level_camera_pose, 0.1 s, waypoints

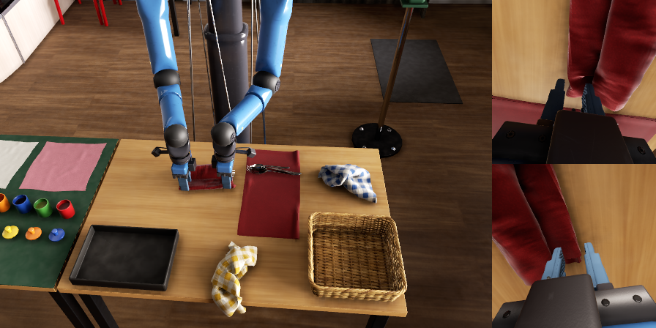R -249 1121 1003, 0 100 0, -10 0 -100, 31. L -103 1122 1008, 0 100 0, 10 0 100, 28. Base. Camera 1156, -2 72 70, 100 3 0
R438780501500600500490500400031 L474780502500600500510500600028 B500500500

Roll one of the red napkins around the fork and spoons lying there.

R438784501500600499490499401031 L474784502499600500510501599028
